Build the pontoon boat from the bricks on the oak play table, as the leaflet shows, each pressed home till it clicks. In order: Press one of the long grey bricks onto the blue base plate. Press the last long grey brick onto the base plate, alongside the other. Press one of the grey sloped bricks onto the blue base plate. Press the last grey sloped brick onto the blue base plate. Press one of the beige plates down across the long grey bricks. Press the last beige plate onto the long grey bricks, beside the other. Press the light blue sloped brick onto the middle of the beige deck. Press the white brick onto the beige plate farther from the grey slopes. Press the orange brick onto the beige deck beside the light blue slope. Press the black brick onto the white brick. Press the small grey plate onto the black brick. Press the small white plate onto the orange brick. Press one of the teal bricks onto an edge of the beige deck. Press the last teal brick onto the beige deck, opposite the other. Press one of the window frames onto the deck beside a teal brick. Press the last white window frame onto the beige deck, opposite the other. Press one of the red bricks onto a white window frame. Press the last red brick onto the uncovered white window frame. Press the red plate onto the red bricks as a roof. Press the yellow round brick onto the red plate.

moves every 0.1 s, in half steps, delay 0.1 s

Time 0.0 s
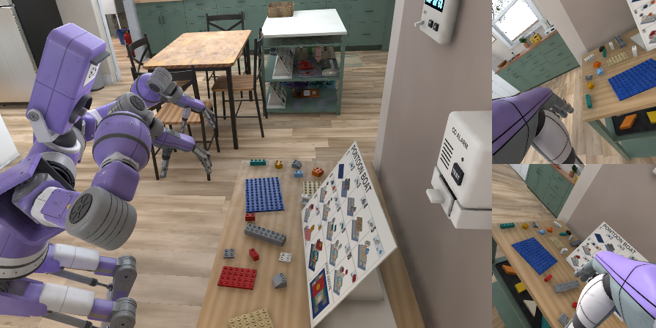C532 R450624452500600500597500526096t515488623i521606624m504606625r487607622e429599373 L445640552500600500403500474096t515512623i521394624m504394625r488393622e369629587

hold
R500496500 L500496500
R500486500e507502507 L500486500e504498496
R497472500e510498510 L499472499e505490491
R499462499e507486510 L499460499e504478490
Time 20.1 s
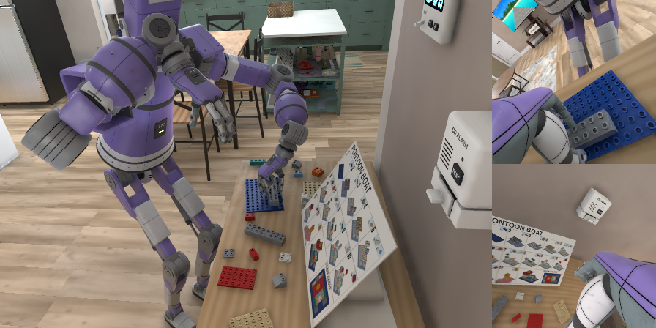C532 R476583429500600500579500439096t515488623i521606624m504606625r487607622e405571401 L511681503513598489598489519024t513480624i515426625m506455563r490457555e522608578

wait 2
L500498500
L500490500
L500480500t501502500m500501503r500501502
L500466500m500501507r500501505
L500460500t501502500i500499500m500502507r500501506
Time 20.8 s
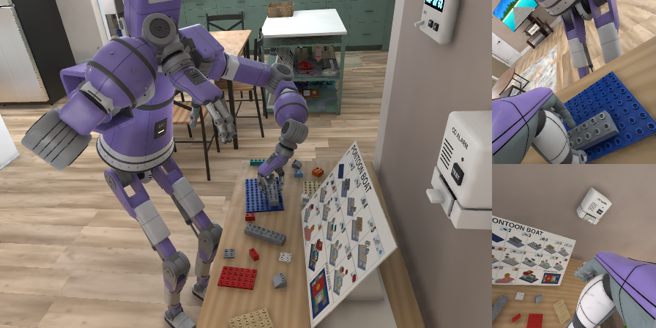C532 R476583429500600500579500439096t515488623i521606624m504606625r487607622e405571401 L511678503513598489598489519024t514480624i515426625m506456564r490457557e523607579

L500472500m500500506r500501505
L500490500m500500505r500501505
Lr500501504
Lr500501503
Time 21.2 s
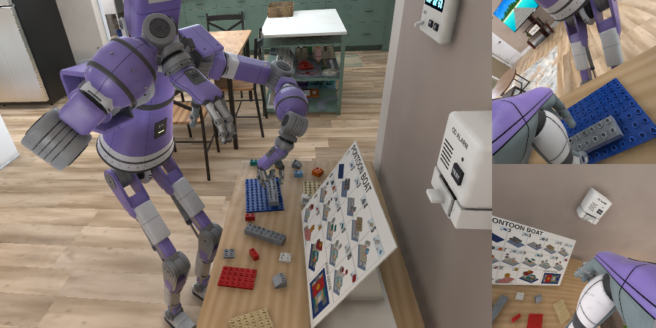C532 R476583429500600500579500439096t515488623i521606624m504606625r487607622e405571401 L511674503513598489598489519026t515482624i515425625m506457573r490459564e523605579

Li500499501
Lt515495501i501493501m500500505r500501502
Lt541473493i500465495m498489532r500501516
Lt551452477i505450485m497446551r497475547
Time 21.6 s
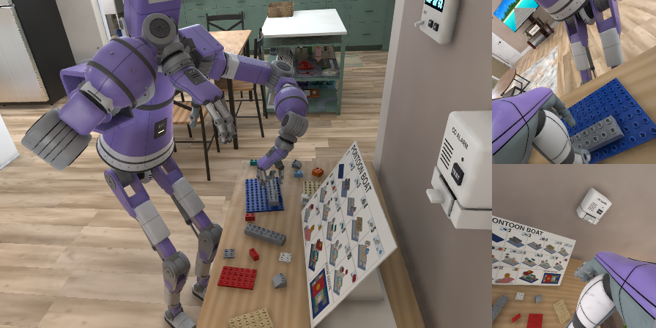C532 R476583429500600500579500439096t515488623i521606624m504606625r487607622e405571401 L511674503513598489598489519025t534474625i515411626m506457586r490461571e523605579

Lt535438461i510448474m498403528r494423546
Lt499439457i509470481m500405492r493403515
Lt484460471i506487490r496428485
Lt489485489i503495494m501490492r499471483
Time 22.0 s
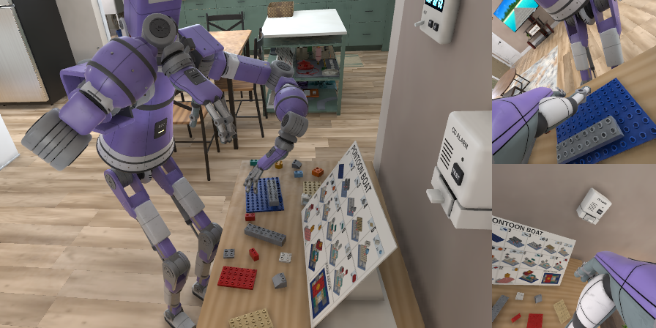C532 R476583429500600500579500439096t515488623i521606624m504606625r487607622e405571401 L511674503513599489598489519031t562401577i525360601m504350607r483367609e523605579

Lt499502502i498507507m500506504r500492493
Lt499515510i491535523m499543519r501519512
Lt489528513i491568526m500587502r504571513
Lt476539506i495573515m502590465r507595478
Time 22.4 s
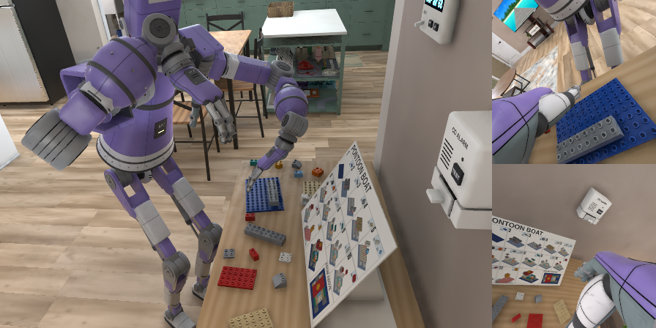C532 R476583429500600500579500439096t515488623i521606624m504606625r487607622e405571401 L511674503513598489598489519000t554413587i517396625m503402625r484391619e523605579

Lt468539496i500554500m503554450r506570452
Lt478529495i501526496r503526455
Lt489515495i501510497m501502489r501503480
Lt496504497i500504499m500501497r500499493
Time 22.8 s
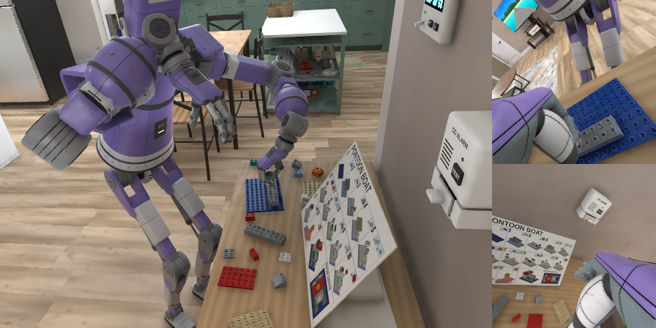C532 R476583429500600500579500439096t515488623i521606624m504606625r487607622e405571401 L511674503513598489598489519000t524453583i517450625m506456576r490460569e523605579

L501500499500500503500t497503497i500502499
L503504497506498508500i500502499
L503508494512498514500i500501500
L504508493515500516500
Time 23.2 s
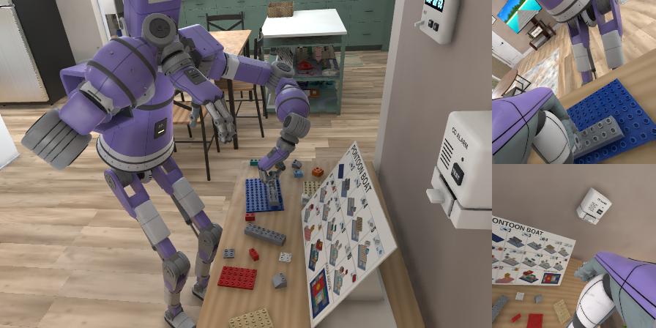C532 R476583429500600500579500439096t515488623i521606624m504606625r487607622e405571401 L511675502508599493598494520000t522456580i517452624m506457574r490459567e524606577

L504510493513500518500e508508461
L503514497509500511500
L501518499
L501522501
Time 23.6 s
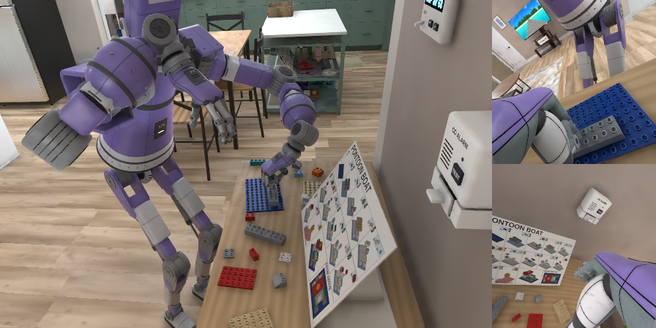C532 R476583429500600500579500439096t515488623i521606624m504606625r487607622e405571401 L511677501499600500598501519000t521456580i517452625m506457574r490459567e524608571

L501526501
L506536503
L509548502
L509548505
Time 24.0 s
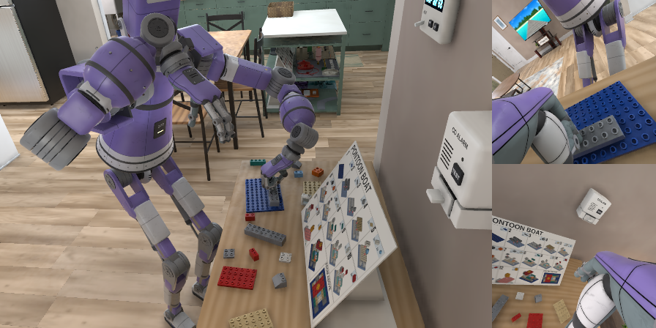C532 R475583430500600500579500439096t515488623i521606624m504606625r487607622e405571401 L510679501499600499598501519000t521456580i518458622m506457574r490459567e524609570

L510542507i499495502
L512522508i498491503
L512504508i498490503
L509492505i499494502
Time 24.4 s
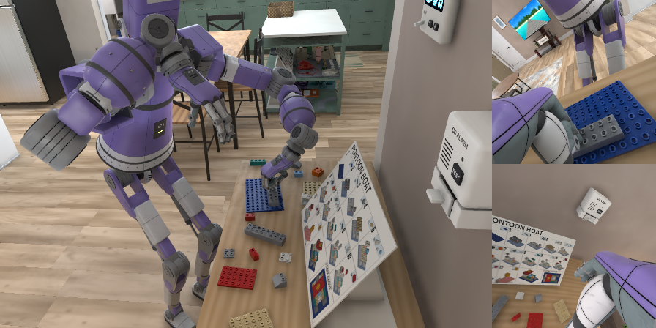C532 R475584429500600500579500439096t515488623i521606624m504606625r487607622e405571401 L512679501499600500598501519000t521456580i517454624m506457574r490459567e524609571

L503480503500500500500i499494502
L497472500
L494474497i500499500
L496486499i501503499
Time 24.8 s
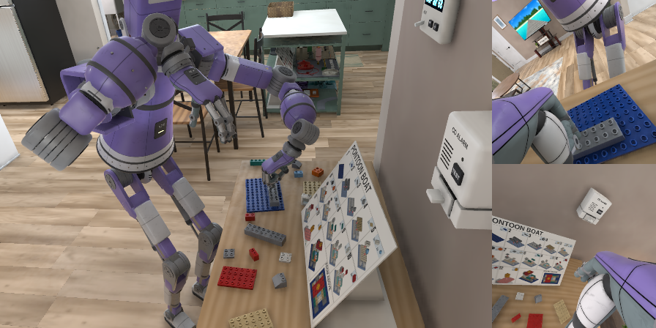C532 R476583429500600500579500439096t515488623i521606624m504606625r487607622e405571401 L511674501500600500598500519000t521456580i517450625m506457574r490459567e525607572

hold
Li500502499
Li500501500
hold
Lt500500507i499492502
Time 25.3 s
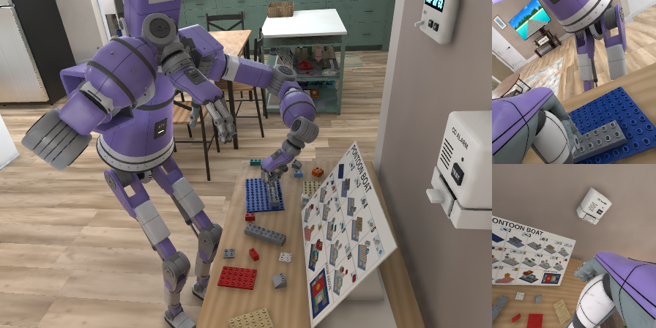C532 R476583429500600500579500439096t515488623i521606624m504606625r487607622e405571401 L511673502500600500598501519000t521456580i517452625m506457574r490459567e525607572

Lt498507528i498479504
Lt495531542i497458503
Lt495549533i499450497
Lt496546513
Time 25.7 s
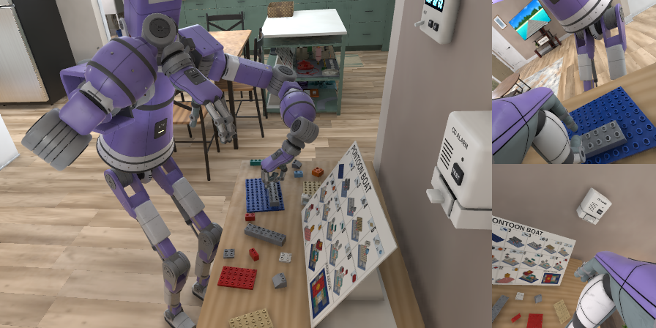C532 R476583429500600500579500439096t515488623i521606624m504606625r487607622e405571401 L511674502500600500598501519034t517484623i515413628m506457574r490459567e525607572

Lt499525501
Lt500510498i500491497
Lt500504499i500494498
hold
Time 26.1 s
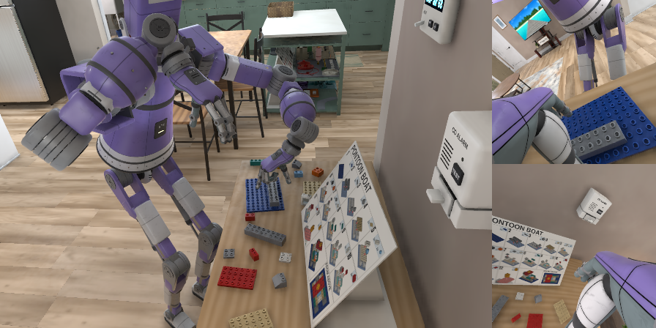C532 R476583429500600500579500439096t515488623i521606624m504606625r487607622e405571401 L511674502499600500598501519068t516510623i515398625m506457574r490459567e525607572

hold
hold
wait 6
L497492486500490500500t500493502i500502501
L492484468497480500500t500488501i500508501e504492496
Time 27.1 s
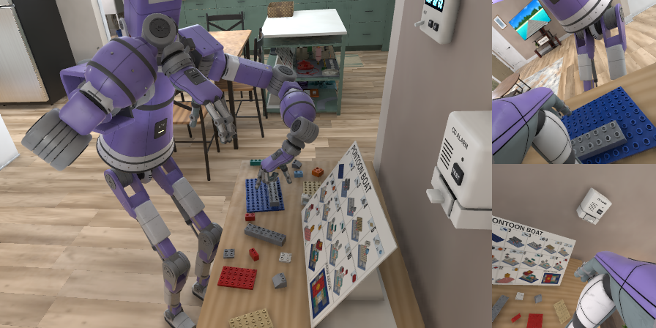C532 R476583429500600500579500439096t515488623i521606624m504606625r487607622e405571401 L511673501499600500598501522068t515510624i515397625m506457574r490459567e525607572

L488478454496472499500t500485501i500512501
L485476445496466499500t500489500i500511500
L485478437499464499500t500490500i500510500
L486482430499464499500t500488500i500510500
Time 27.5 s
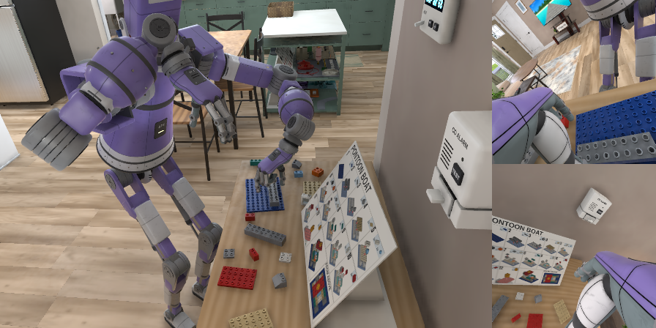C532 R476583429500600500579500439096t515488623i521606624m504606625r487607622e405571401 L508668489501600498590500544044t515494625i515412626m506457574r490459567e526606569

L487490423500464500500t500490500i500510500
L488498418501464501500t500497500i500502500m500500499r500500499
L490502420501466501500t500501500i499500500m501500500e502508445
L488506421501466501500t500502500i500501500e501506446
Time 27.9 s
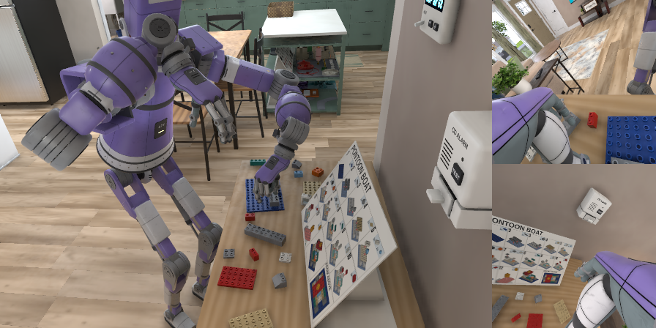C532 R476583429500600500579500439096t515488623i521606624m504606625r487607622e405571401 L505667472500600500575500566034t515486625i515419626m506456574r490459566e526609559

L490508425500466500500t500496499i500507499m500500499
L490510428500466500500t500499500i500502500m499500500
L490512434500466500500t500497500i500503500
L492514441499470499500i500499500m500500501
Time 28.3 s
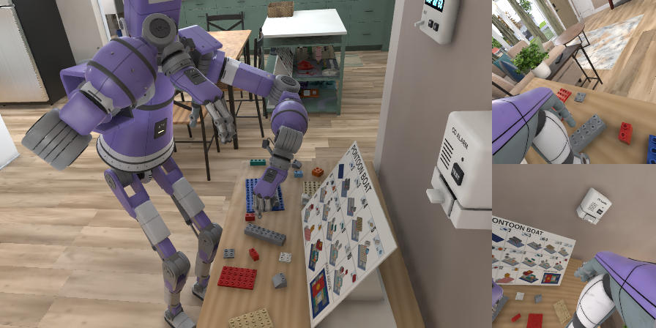C532 R476583429500600500579500439096t515488623i521606624m504606625r487607622e405571401 L503669457500600501557500582030t515485625i515423626m506457574r490459566e525611548

L494518459499480499500t500499500
L498522479499490499500
L500516494
hold
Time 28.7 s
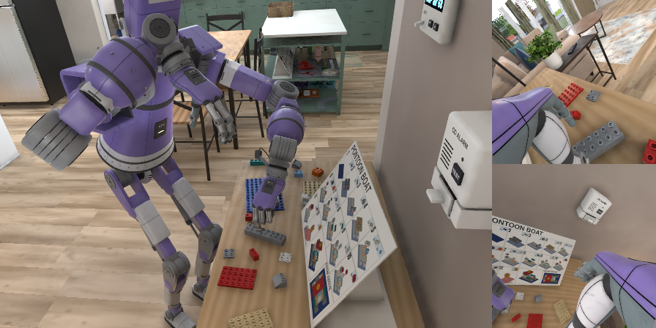C532 R476583429500600500579500439096t515488623i521606624m504606625r487607622e405571401 L502673452500600500549500587029t516484625i515423625m506457575r490459566e523613544

L500500500500500500500
hold
L500502500
L500514503
L500526503
L499536501
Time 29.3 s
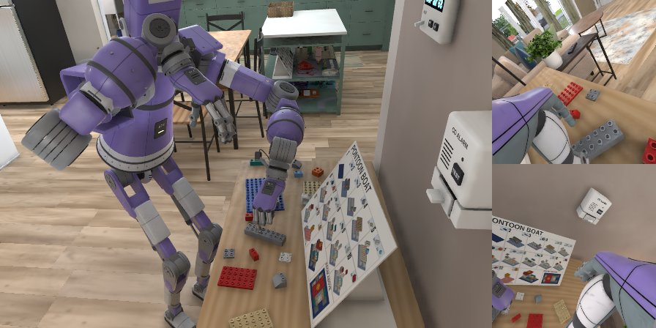C532 R476583429500600500579500439096t515488623i521606624m504606625r487607622e405571401 L502675452500600500549500587029t516484625i515423625m506457575r490459566e523614544

L497540500
L499536501
L500526500e497506497
L500514500
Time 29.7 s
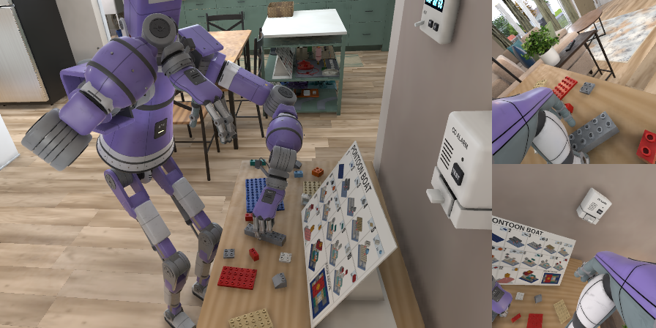C532 R476583429500600500579500439096t515488623i521606624m504606625r487607622e405571401 L502682452500600500549500587029t516484625i515423625m506457575r490459566e521617543

hold
hold
Lt500497500i500503500
Lt500495500i500505500
Li500505500
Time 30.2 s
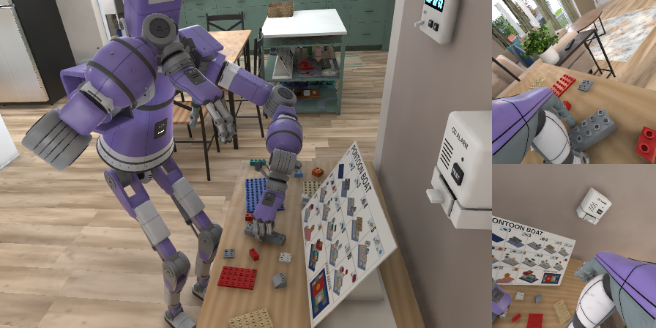C532 R476583429500600500579500439096t515488623i521606624m504606625r487607622e405571401 L502683452500600500549500587027t516482625i515424625m506457575r490459566e521617543

Lt500495500i500505500
Lt500496500i500505500
Lt499496500i499505500
Lt499495500i499505500
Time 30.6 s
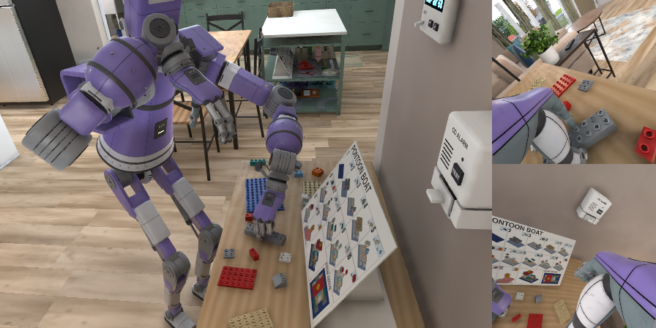C532 R476583429500600500579500439096t515488623i521606624m504606625r487607622e405571401 L502683452500600500549500587017t516476625i515431626m506457574r490459566e521617543

Lt500495500i500503500
Lt500494499i501506499m500500499
Lt501488497i502513497m500500497r500500497
Lt502483495i503518494
Lm500500497r500500497
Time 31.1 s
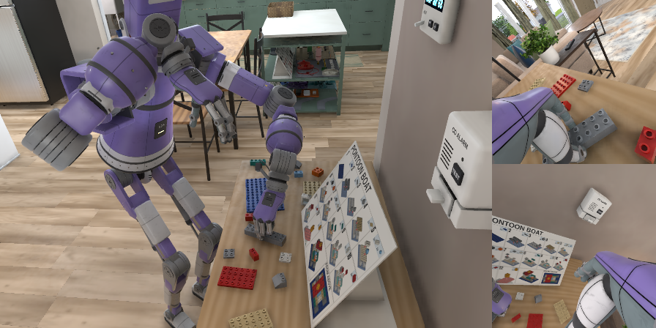C532 R476583429500600500579500439096t515488623i521606624m504606625r487607622e405571401 L502683452500600500549500587014t515474625i515433626m506456572r490459563e521617543

Lt501482495i502519494m500500497r500500497
Lt501481495i502518495m500500497
Lm500500497r500500497
L500496500
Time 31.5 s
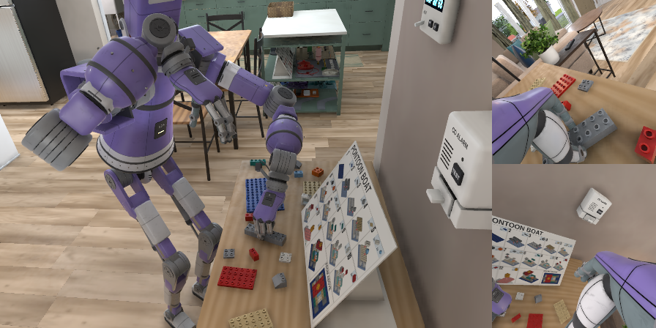C532 R476583429500600500579500439096t515488623i521606624m504606625r487607622e405571401 L502683452500600500549500587014t515474625i515433625m506456568r490459559e521617543

L500480500m500500497r500499497
L497462500
L479452499495504493500m500500497r500499498
L459452500491508483500
